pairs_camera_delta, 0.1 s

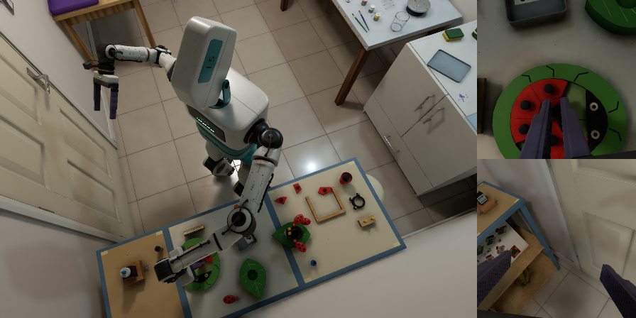R -590 -207 1301, -18 93 33, -75 -35 56, 128. L -157 424 1219, 33 21 92, 46 82 -35, 13. Base. Camera 1339, -3 -38 -92

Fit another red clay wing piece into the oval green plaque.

R: position x=+0 y=+0 z=+0 | L: position x=+1 y=+2 z=+3 grip=-13 | base forward=+0 left=+0 turn_left=+0.0
